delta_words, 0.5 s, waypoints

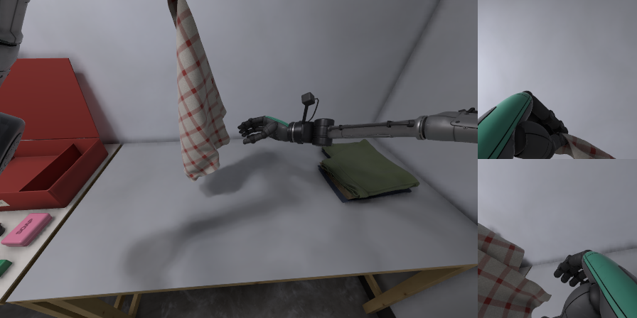R 18 294 479, -94 30 -17, -18 1 98, 60, tips 15 9 125, 21 84 125, 4 84 126, -13 85 122, -28 86 109. L -123 -41 460, -6 79 61, 8 62 -78, 0, tips 16 -42 124, 22 -51 126, 4 -44 124, -12 -47 122, -28 -49 109. Base. Head 0 30. Camera 512, 0 64 77, 100 0 0

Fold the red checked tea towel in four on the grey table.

R left 6 away 5 ccw 3 open 1t500499500i500501500m500500500l500500500 L right 0t505458473i496527485m502510494r500500500l500499500 B500500500 E500499
